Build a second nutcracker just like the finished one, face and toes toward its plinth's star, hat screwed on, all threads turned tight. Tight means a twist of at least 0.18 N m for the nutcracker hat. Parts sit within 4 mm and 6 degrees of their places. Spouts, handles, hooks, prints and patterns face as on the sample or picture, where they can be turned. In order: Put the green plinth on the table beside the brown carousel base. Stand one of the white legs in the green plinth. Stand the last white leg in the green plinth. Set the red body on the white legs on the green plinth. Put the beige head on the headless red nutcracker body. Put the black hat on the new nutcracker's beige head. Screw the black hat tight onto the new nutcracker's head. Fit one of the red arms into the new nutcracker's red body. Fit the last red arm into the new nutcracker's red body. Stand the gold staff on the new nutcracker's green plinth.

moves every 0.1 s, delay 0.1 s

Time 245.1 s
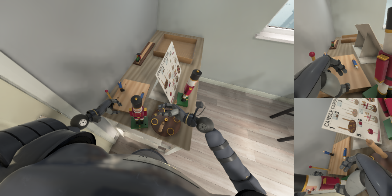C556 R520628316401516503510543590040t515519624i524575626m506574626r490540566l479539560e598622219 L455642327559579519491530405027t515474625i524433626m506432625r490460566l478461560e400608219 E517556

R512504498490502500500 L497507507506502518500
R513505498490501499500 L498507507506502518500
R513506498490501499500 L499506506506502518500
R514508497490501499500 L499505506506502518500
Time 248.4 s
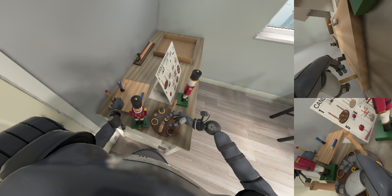C556 R535648308407532484496535594040t515519624i524575626m506574626r490540566l479539560e604618216 L439660347431547555438500422026t515474625i524433626m506432625r490460566l478461560e419626233 E517556

L495504504t500494500i500507500m500506500
L497502502t500495500i500507500m500506500
Lt500495500i500507500m500506500
Lt500495500i500507500m500506500
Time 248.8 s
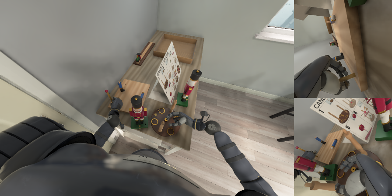C556 R535648308407532484496535594040t515519624i524575626m506574626r490540566l479539560e604618216 L437661349431547555438500422013t515467625i524441626m506439626r490460566l478461560e417626234 E517556

Lt500500499i500502499m500506500
Lt500497499i499505498m500501499
Lt500491497i499506498m500502498r500500499l500500499
Lt501486496i499507498m500502498r500500497l501500497
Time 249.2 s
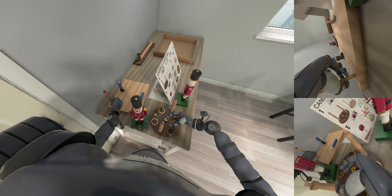C556 R535648308407532484496535594040t515519624i524575626m506574626r490540566l479539560e604618216 L437661349431547555438500422008t515468625i524445626m506444626r490460566l478461560e417626234 E517556

Lm500504498
Li498508497r500500497l501499497
L500498500m499505498r500500497l501499497
L500495500
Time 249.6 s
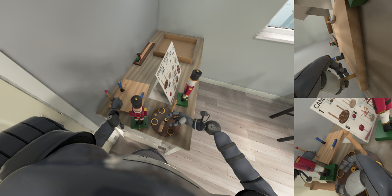C556 R535648308407532484496535594040t515519624i524575626m506574626r490540566l479539560e604618216 L437661349431547555438500422007t516465624i525445626m507443625r490460563l479460556e417626234 E517556

L500491500r500500497l500500498
L500487499
L500480498r500500497l500500498
L501476493501501502500
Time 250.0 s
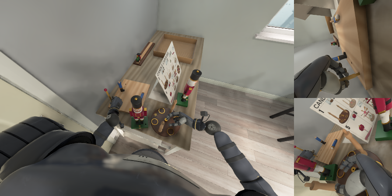C556 R535648308407532484496535594040t515519624i524575626m506574626r490540566l479539560e604618216 L437657349431547555438500422006t515466624i524445626m506444625r491460560l479460554e416625234 E517556

L505481477504505506500
L509490460507509510500r499499498l500499499
L514495452508511510500e500476449
L518497450507511510500e501473452
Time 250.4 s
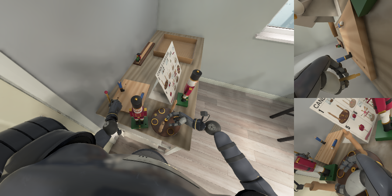C556 R535648308407532483496535594040t515519624i524575626m506574626r490540566l479539560e604618215 L440649337432536564431499428006t515466624i524445626m506444625r490459557l479460552e414620224 E517556

L521499451505511509500r500499499l500499499
L525501453503511508500
L529501456501511506500
L532501459499511504500r500498499
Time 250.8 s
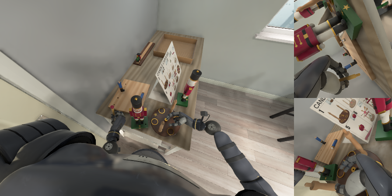C556 R535648308407532483496535594040t515519624i524575626m506574626r490540566l479539560e604618216 L450648316441523577420494440006t515466624i524445626m506444625r490458556l478458551e414609206 E517556

L537502463498511503500
L541503467496511501500
L545503475494510499500e504501498
L548504483493509497500e505510506
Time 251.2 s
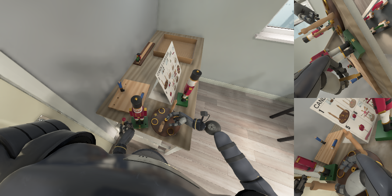C556 R535648308407532484496535594040t515519624i524575626m506574626r490540566l479539560e604618216 L467649301453526585412489454006t515466624i524445626m506444625r490457556l478458551e413602201 E517556

L549505493493509495500e507520516
L549505503492509494500e508528525
L546504515492508493500e510534535
L540504523493506494500e512534539
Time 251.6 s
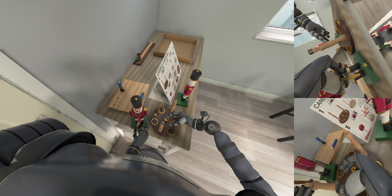C556 R535648308407532484496535594040t515519624i524575626m506574626r490540566l479539560e604618216 L489652299467538586406491467006t515466624i524445626m506444625r490457556l478458551e416610207 E517556

L528505523495504496500
L516506517497503497500
L506504508
L501501502
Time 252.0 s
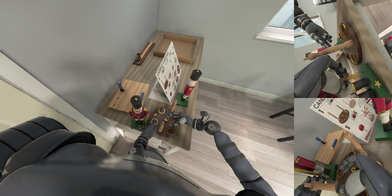C556 R535648307407532484496535594040t515519624i524575626m506574626r490540566l479539560e604618215 L500654307473545585404494472006t515466624i524445626m506444625r490457556l478458551e421621219 E517556

hold
hold
L498502502499500496500t502486496i498508497m500506497
L496504503498500493500t502484495i498509497
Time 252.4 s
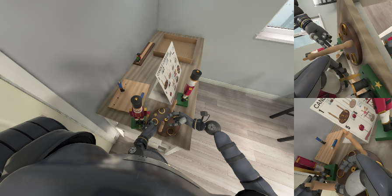C556 R535648308407532484496535594040t515519624i524575626m506574626r490540566l479539560e604618216 L500655308474545585404496473006t515466624i524445626m506444625r490457556l478458551e422622220 E517556

L496504502498500493500m500507497
L497502501498500495500
hold
hold
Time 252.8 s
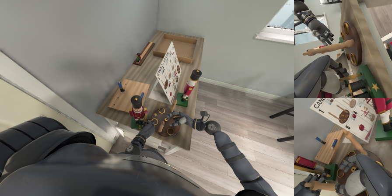C556 R535648308407532484496535594040t515519624i524575626m506574626r490540566l479539560e604618216 L499656309478550584404503473006t515465624i525446626m507443626r490457556l478458551e419621221 E517556

hold
L500500500500500498500
L500500500499500497500
L499501500499500498500
L500502501
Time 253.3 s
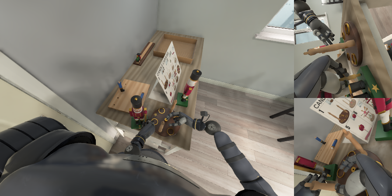C556 R535648308407532484496535594040t515519624i524575626m506574626r490540566l479539560e604618216 L499656308479551584404505473006t515465624i525446626m507443626r490457556l478458551e418621221 E517556

L500504500
L500504500
L500505500
L500505500
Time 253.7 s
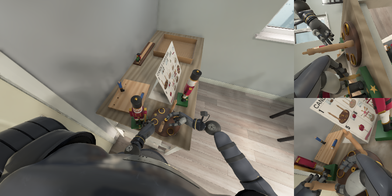C556 R535648308407532484496535594040t515519624i524575626m506574626r490540566l479539560e604618216 L499657309480551583404506473006t515465624i525446626m507443626r490457556l478458551e418621221 E517556

hold
L499503500t504484495m499508496
hold
hold
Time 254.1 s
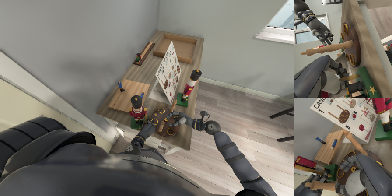C556 R535648308407532484496535594040t515519624i524575626m506574626r490540566l479539560e604618216 L499658309480551584404506473006t514465624i525446626m507443626r490457556l478458551e419621221 E517556

L499506500t505481493i497510496m499509495
L499509500500500499500t506471488i496514494m499513493r500500501
L499511499t507468486i496516493m499515492
L499512499
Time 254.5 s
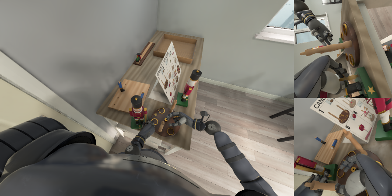C556 R535648308407532484496535594040t515519624i524575626m506574626r490540566l479539560e604618216 L499659309480551584404507473005t514465624i524447626m506444625r490457556l478458551e419621220 E517556

L499511500499500500500t508468485r499500500
L498509501i494512494m499516491
hold
Lt511469485i495510495m501517490r500500499
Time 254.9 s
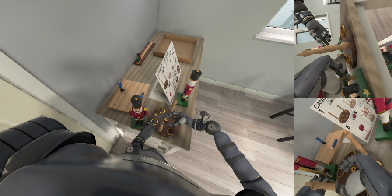C556 R535648308407532484496535594040t515519624i524575626m506574626r490540566l479539560e604618216 L499662308481551584404508473002t512464624i525451624m504443626r490457556l478458551e419621220 E517556

L499503502
Lt509471486m503518489
Lt503475488i498513494m497514493
Lt503476489i498512495m498513495
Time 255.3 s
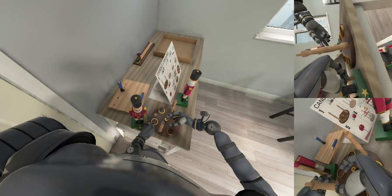C556 R535648308407532484496535594040t515519624i524575626m506574626r490540566l479539560e604618216 L499663308481552583404507473000t516458622i522451624m509445624r490457556l478458551e419621220 E517556

L500499500t503487494i499502498m500506497r500501502l500501501
L501497497t501504500i499489502m500496500r500501504l501502506
L501498497t501514502i501484502m500490501r500502509l501502505
L500499496i501486501m500489501l501501507
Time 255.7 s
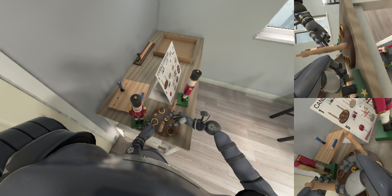C556 R535648308407532484496535594040t515519624i524575626m506574626r490540566l479539560e604618216 L499663308481552583404507473000t514456622i524451624m506445624r490458557l478459551e420620219 E517556

L501499494t500511502i500490500m500493501
R503498499t500495500i500504500m500505500 L502496491i499496500r500500502l500500502
R512491496i500505500 L503493483501500501500l500500501
R522484492 L499489476501501502500t500505500i500495500m500495500
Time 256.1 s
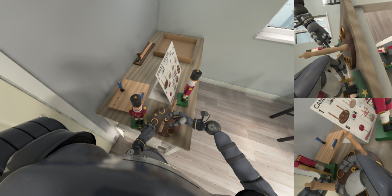C556 R536648307407532484496535594042t515518624i524575626m506575626r490540566l479539560e604618215 L500662305481552583404507473021t515471624i524435625m506435625r490459565l479461559e420619217 E517556

R531478489 L485485475501502504500t500513500i500487500m500487500
R533476489 L475484479t500513500i500487500m500487500
R527480491500499500500 L476488488500499499500
R518486494 L484492497499498496500t500504500
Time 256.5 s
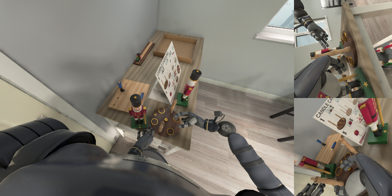C556 R546641304407533484496535594050t515515624i524579626m506579626r490540566l479539560e611611210 L495657296480550584403504475038t515479624i524426625m506426625r490459566l479461560e413611210 E517556

R509494498 L493497501
L498499501500499499500
hold
hold
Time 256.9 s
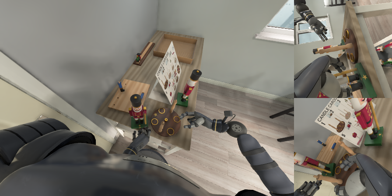C556 R553636302407533483495535594050t515515624i524579626m506579626r490540566l479539560e615608208 L490654294481551584404507474050t515485624i524421625m506421625r490459566l479461560e409608209 E517556

R496496501503498498500t500508500i500494500m500494500 L501501501499502500500t500493500i500506500m500506500
R491491502506495495500t500506500 L502501502498504500500t500495500i500505500
R486485504508493492500t501510499i500496499m500496499r500500499l500500499 L502501504497505500500t500490499m500504499r500500499l500500499
R482480505510491491500t500502500i500496500m500497500r500500501 L503501505497507501500t500498500i500503500m500503500r500501500l501500500
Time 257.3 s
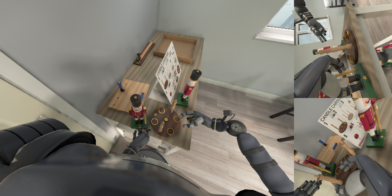C556 R551634302409537481493531595040t515520625i524575626m506575626r490540566l479539560e615608210 L490654294483553583403507476041t515481624i524425625m506425625r490459566l479461560e408609211 E517556

R479477506511490490500t500503500i500494500m500495500 L504501505496509501500t500497500i500505500m500505500
R477476506511490489500t500502500i500495500r500500501 L503501505495509501500t500498500l500500501
R476475507510491489500t500501500i500498500m500498500l500500501 L502501505495509501500t500497500i500504500m500504500
R475474507510491489500t501511497i499494498m500495498r500500498l501501499 L503501504496510501500t500493499i500503499m500503499l500500499
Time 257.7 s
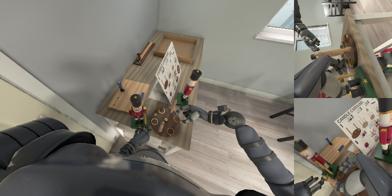C556 R543625304419553476483518597031t515524624i524569626m506570625r490540566l478539559e616608219 L492655296492557582401504487032t515477624i524430625m506430625r490460566l479461559e402611221 E517556

R473474507510491489500t500502500i500498500m500498500r500500499l501500500 L503500504496510501500t501482495i499509498m500508497r500500498l501500497
R472473507510491489500t500507499i500496499m500496499 L503499504495509501500t500498500i500502500m500502500r500499500l501500500
R471473507510490489500t499497502i501502501m500501501r500500501l500500501 L504500504496508501500t501491498i499506499m500505499r500499498l500500499
R470473508510490489500t500497501 L506500503497507502500t499509503i501496501m500496502r500500501l500500502
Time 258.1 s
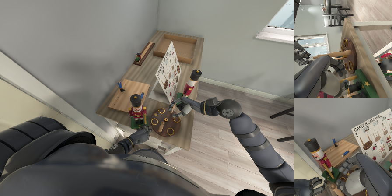C556 R533616307431568475473508596022t515529623i523566625m506567625r490540565l479539559e614608234 L494655298501562579400502500015t516465622i523436624m506436623r490460565l479461558e394612236 E517556

R470474508509491489500 L507500502500501502500r500500501l500500501
R469474507509491489500 L507500502504494501500
R469475506509490489500 L506501501505491501500
R469476506509490489500 L505501501505491501500
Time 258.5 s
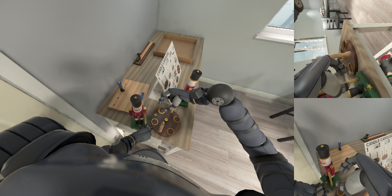C557 R519604311450583477459500591026t515526624i524567626m506567625r490540566l479539560e608606256 L497655299502562578400500503025t515473624i524433625m506433625r490460566l479461559e397615239 E517556

R468478507509491489500 L505501502505491500500
R468480507509491488500 L505501502505491500500
R469483506509490488500 L505501502505491500500
R469486505509490488500 L505501502505491500500
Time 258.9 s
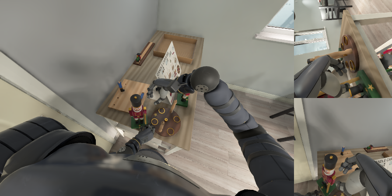C556 R506595314468593483446497584026t515526624i524567626m506567625r490540566l479539560e596597278 L499655300490556582401499489026t515474625i524433625m506432625r490460566l479461560e407618227 E517556

R470489504509490488500 L505501502505491500500
R472493504509490488500 L504501502505491501500
R474498504508490489500 L503502504504493501500e516504494
R478503502507491490500 L502502505503494500500e508506503
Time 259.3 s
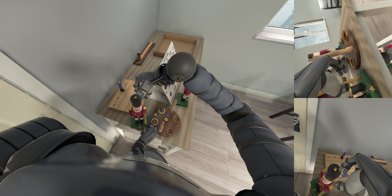C556 R494590317488599493433498574026t515526624i524567626m506567625r490540566l479539560e583586292 L500656301479550584403500475026t515474625i524433625m506432625r490460566l479461560e418619218 E517556

R485509501505494493500 L500503506
R492512501503497497500 L499504507
R497509500501499499500
L500501501
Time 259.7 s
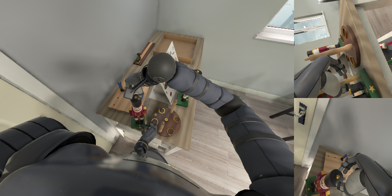C556 R487593318500600500426500567026t515526624i524567626m506567625r490540566l479539560e577583296 L500657304474548584405501470026t515474625i524433625m506432625r490460566l479461560e420621219 E517556

L500500500
hold
hold
hold
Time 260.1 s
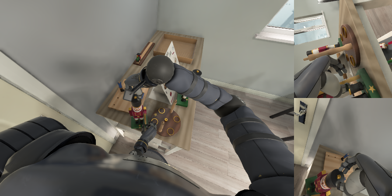C556 R487594318500600500426500567026t515526624i524567626m506567625r490540566l479539560e576583296 L500657304474548584405501470026t515474625i524433625m506432625r490460566l479461560e420621220 E517556

R500504500 L498504506501500501500
R500508500 L496507512502500501500
R500509500 L496507513
R500507500 L496506511
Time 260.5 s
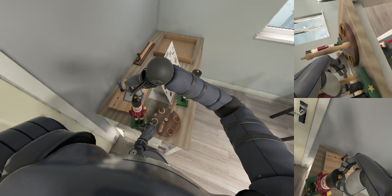C556 R487596318500600500426500567026t515526624i524567626m506567625r490540566l479539560e576584296 L499658307474546585405501470026t515474625i524433625m506432625r490460566l479461560e420622221 E517556

R500506497500500499500 L497504507
R500508495 L499503504
R500510497
R501512499499500499500t500501500
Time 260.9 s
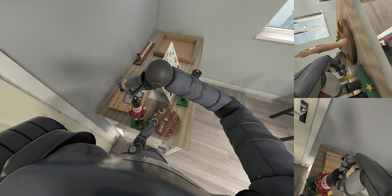C556 R486597317500600500426500567026t515526624i524567625m506567625r490540566l479539560e576585296 L498660310474546585405501470026t515474625i524433625m506432625r490460566l479461560e419623224 E517556

L500500501t500494500i500503500m500504500
R501512501 Li500504500m500505500
Ri499500500 Lt500494500i500504500m500505500
Lt500495500i500504500m500505500
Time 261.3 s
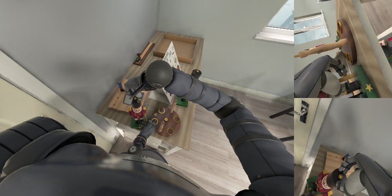C556 R486597317500600500425500567026t515526624i524567625m506567625r490540566l479539560e576585296 L498661311474546585405501470019t515470625i524435625m506436625r490460566l479461560e419623224 E517556

Lt500495500i500504500m500505500
Lt500495500i500504500m500505500
Rt501504500i500499500m500498500 Lt500500499i500504500m500505500
Rt502510498i500496499m500495499r500500497l500500498 Li500504500m500501499
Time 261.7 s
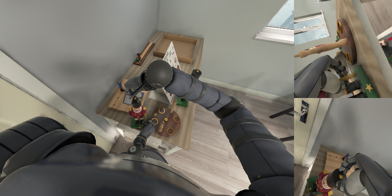C556 R486597317500600500425500567026t514526624i523567625m506567625r490540566l479539560e576585296 L498660311474546585405501470011t515466625i524439625m506441625r490460566l479461560e419623224 E517556

Rt502516496i499493498m500493497 Li500505500m500500499
Rt502515496m500494498r500500497l501500497 Li499501500m500502499
Rt502510498i499495499m500498499r500500497 Lt502483495i498506498m499509497r500500499l500500499
Rt502505499i500499500m500499500r500500497l501501497 Lt504469487i497513494m499515493r500500497l501500497
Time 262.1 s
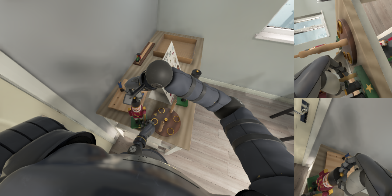C556 R487597317501600499425501567016t514532622i523563624m506563624r490540563l479539557e576585296 L498660311474546585405501470010t515467624i524443626m507442625r490460566l479461560e419623224 E517556

Rt502504500r500500497 Lt506460479i496518491m498519489
Rt501502500i500501500m500500501r500500497l500500498 Li496518491m498520488r500500497l501499497
Rt501500501i500501501l500500498 Li497519491r500500497l501500498
Rt501499501i501502501m500501501r499501499l500501499 Lt505462479l500500498
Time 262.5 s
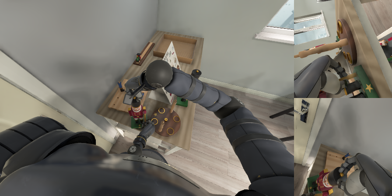C556 R487597317501600499425501567016t514532623i523563624m506564624r491540560l479540554e576585296 L498660311474546585405501470005t515464624i519444624m507444625r490460563l479461556e419623224 E517556

Rt501498501l500501500 Lr500500497l500500498
Ri501503501m500502501r500501502l500500502 L500501501i497517492l500500498
hold
Rr500500503l500499502 Li496515493m497521488r500499498l500499498
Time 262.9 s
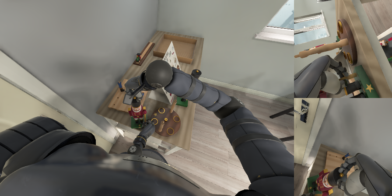C556 R487597317501600499425501567017t514531623i523562624m506563624r490541559l479541554e576585296 L498660311474546585405501470004t516463624i525446624m507444625r490460559l479460554e419623224 E517556

Rt501498501l500499502 L499501501
Rr500500502
Rr500500502l501500502 Lr500499498l500499499
hold
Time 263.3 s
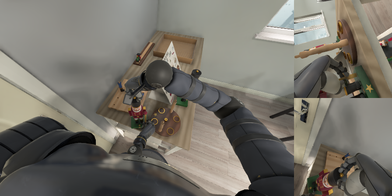C556 R487597317501600500425501567017t514531623i523562624m506563624r490541562l478539557e576585296 L498660310474546585405501470003t515463624i526446624m507443626r490459558l478459552e419623224 E517556

R500511501 Lt502478491i497508497m498513494r500499500
R502511500 Lt500498500i500501500m500501500r500501501l500501501
R502510499t501498501 L500500501t500501500i500499500m500499500
R501508500 Lt500502500i500497500m500498500
